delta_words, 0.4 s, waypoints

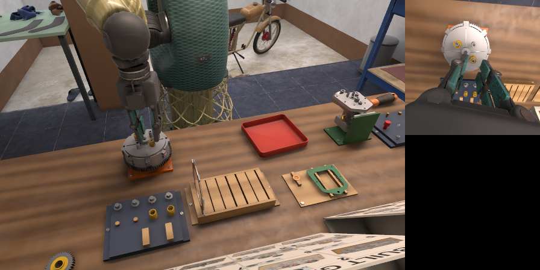R -150 399 491, 0 100 -1, 100 0 0, 28. Base. Camera 529, -3 65 76, 100 4 0

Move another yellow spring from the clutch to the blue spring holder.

R left 1 down 3 away 8 tipaway 1 cw 2 B500500500
